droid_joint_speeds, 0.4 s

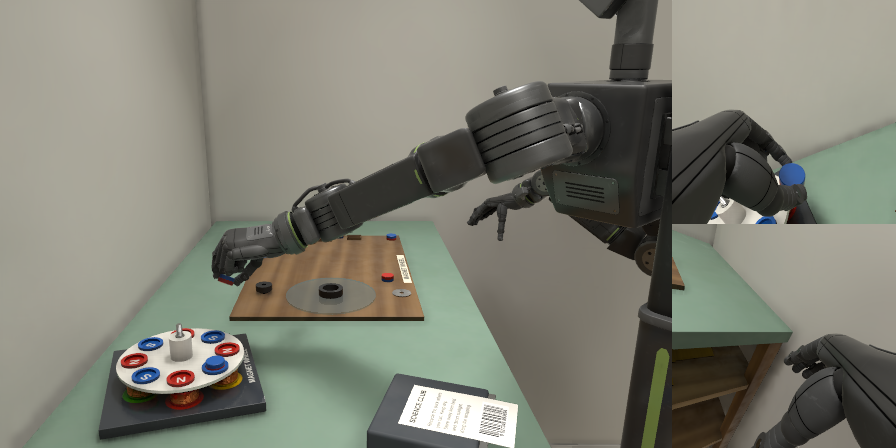R joints -10 12 -7 135 12 -71 23, 430 -146 13, 20 29 -93, 98 -5 20, 81, tips 13 -10 103, 18 89 104, 3 90 105, -11 90 102, -24 88 86. L joints 73 120 -101 114 6 -37 119, 330 659 116, 45 22 -86, -40 -81 -42, 12, tips 13 -22 104, 13 -54 105, 5 -38 54, -8 -36 48, -18 -35 44. Torso joints 714. Base. Camera -411 1044 430, 75 -61 -27, -63 -77 -1

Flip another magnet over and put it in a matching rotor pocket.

[0.00, 0.00, 0.00, 0.00, 0.00, 0.00, 0.00, 0.00, 0.000, 0.000, 0.000, 0.000, 0.000, 0.000, 0.000, 0.000, 0.000, 0.000, 0.000, 0.000, 0.000, 0.000, 0.000, -0.09, 0.05, 0.11, -0.43, 0.60, 0.28, 0.10, 1.00, 0.000, 0.002, 0.000, 0.001, 0.000, 0.002, 0.000, 0.000, 0.000, 0.000, 0.000, 0.000, 0.000, 0.000, 0.000, 0.000, 0.000, 0.000, 0.000]
